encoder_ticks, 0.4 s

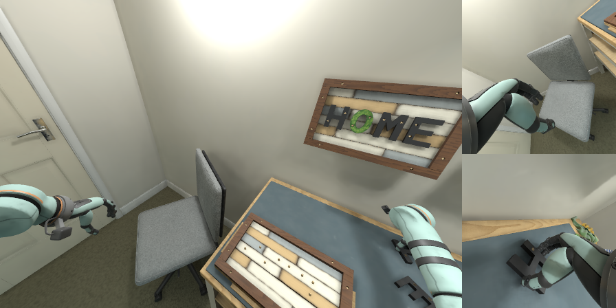R joints 23 42 14 67 34 -112 117, 421 -641 24, 0 0 -100, -21 -98 0, 53, tips 13 7 105, 18 73 105, 3 74 105. L joints 86 110 -96 129 81 -42 52, 412 369 208, 0 1 -100, -98 18 0, 41, tips 13 -12 105, 18 -66 105, 3 -66 106. Torso joints 273. Base. Head 0 27. Camera 135 0 621, 84 0 -54, 0 -100 0
2313,2523,2210,2808,2434,776,3374,53,13,7,105,18,73,105,3,74,105,3028,3301,960,3517,2968,1568,2634,41,13,-12,105,18,-66,105,3,-66,106,273,0,0,2048,2047,2357

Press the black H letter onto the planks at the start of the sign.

2314,2523,2224,2826,2441,749,3374,38,13,21,104,18,65,105,3,70,105,3028,3301,960,3517,2968,1568,2634,42,13,-12,105,18,-67,105,3,-66,106,273,0,0,2048,2048,2358
